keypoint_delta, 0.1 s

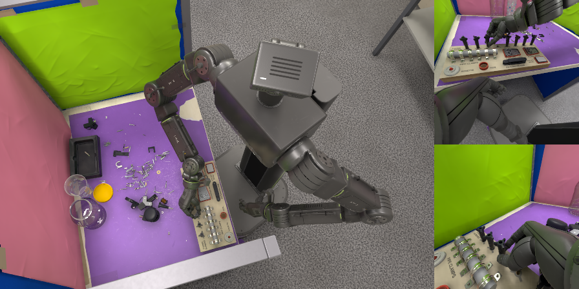R -30 1343 229, 44 71 -55, -76 -2 -65, 2, tips 13 28 104, 13 47 106, 6 37 55, -8 35 50, -18 34 45. L 191 1344 303, 8 73 68, 88 -38 30, 81, tips 13 10 103, 18 -89 104, 3 -90 105, -11 -90 102, -24 -88 86. Base. Camera 1385, 4 93 36, 100 -4 0

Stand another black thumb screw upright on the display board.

R501503501497500496504501502t501506498i501493498m500500500r500500500l500500500 L500500500 B500500500
